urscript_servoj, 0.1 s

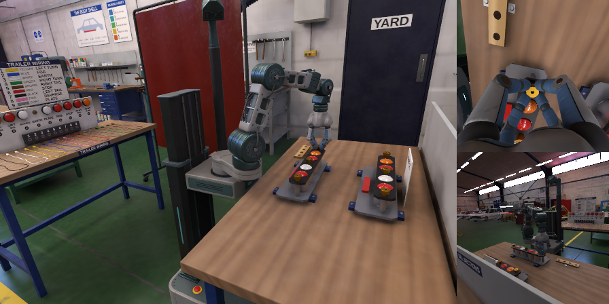R joints 32 -89 16 95 1 69 91, 409 240 106, 0 0 -100, 83 -55 0, 18, tips 0 -19 156, 18 0 157, 0 18 156, -19 0 156. Torso joints 532. Base. Camera 625 -943 524, -48 81 -35, 87 48 -7
servoj([0.5504, -1.5601, 0.2764, 1.6616, 0.0103, 1.2017, 1.5855])
rq_move(227)
set_thumb([0.000, -0.019, 0.156])
set_index([0.018, 0.000, 0.157])
set_middle([0.000, 0.018, 0.156])
set_ring([-0.019, 0.000, 0.156])
set_torso([0.532])
set_base([0.000, 0.000, 0.0000])

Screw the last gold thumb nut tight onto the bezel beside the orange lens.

servoj([0.5372, -1.5467, 0.2626, 1.6752, 0.0091, 1.2043, 2.0754])
rq_move(251)
set_thumb([0.000, 0.001, 0.145])
set_index([-0.013, 0.000, 0.135])
set_middle([0.000, -0.013, 0.136])
set_ring([0.011, 0.000, 0.136])
set_base([0.000, 0.000, -0.0002])
